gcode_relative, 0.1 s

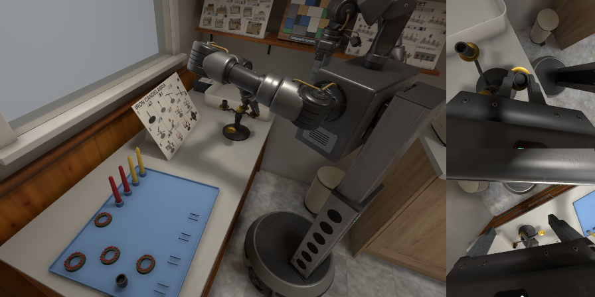R 209 15 463, 0 0 -100, -26 97 0, 110. L 464 40 177, -6 -50 -87, -99 13 0, 28. Base. Camera -224 837 766, 58 -50 -64, -61 -79 8

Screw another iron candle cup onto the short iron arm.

T2 G91 G1 X-0.6 Y-0.3 Z0.0 A0.0 B0.0 C0.0 S38.9
